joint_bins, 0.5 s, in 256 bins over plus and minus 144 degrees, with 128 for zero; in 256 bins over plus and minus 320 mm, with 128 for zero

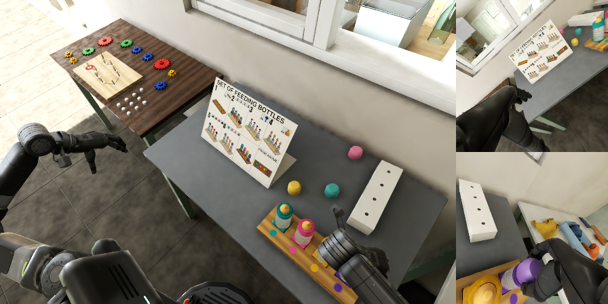R joints 114 72 -114 128 60 -101 119, 386 -382 167, 1 0 -100, 41 -91 1, 42, tips 13 15 124, 24 71 125, 6 71 124, -10 43 56, -22 41 51. L joints 102 103 -72 118 103 -77 -2, 328 434 293, 0 -1 -100, -94 34 -1, 96, tips 15 12 123, 21 -106 124, 4 -106 125, -13 -107 122, -28 -104 102. Torso joints 277. Base. Camera 98 -199 974, 49 33 -81, 45 -89 -10

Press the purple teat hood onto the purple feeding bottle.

129 128 129 129 129 126 127 126 126 115 131 129 135 130 128 135 130 128 128 128 128 128 128 128 129 128 128 128 128 128 255 128 128 128 128 128 128 128 128 128 128 128 128 128 128 128 128 128 128 128
